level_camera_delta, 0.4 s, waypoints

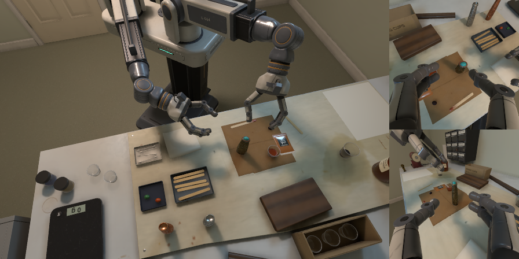R 35 592 364, 90 27 -35, -36 -1 -93, 56, tips 0 -37 146, 12 36 146, -12 36 147. L 196 556 346, -19 78 -60, -96 -1 29, 55, tips 0 37 145, 12 -36 147, -12 -36 146. Camera 728, -2 87 50, 100 3 0

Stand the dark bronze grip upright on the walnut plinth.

R500500500500500500501t500500500i500500500m500501500 L497557512452509517501t500500500i500500500m500500500
